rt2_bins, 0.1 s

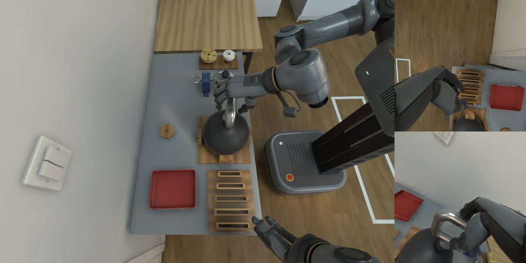R 607 31 263, 20 -5 -98, 94 -28 20, 49, tips 17 12 123, 26 78 125, 6 78 124, -16 81 121. L 575 359 234, 51 -65 -56, 36 -43 83, 20, tips 17 -29 124, 25 -65 125, 6 -65 124, -14 -65 121. Camera 707 340 774, 1 -42 -91, -100 6 -4

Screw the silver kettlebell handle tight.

0 128 128 129 128 128 129 86 128 128 128 128 128 128 128 128 128 128 127 128 128 128 128 128 128 128 203 128 128 128 128 128 128 128 128 128 128 128 128
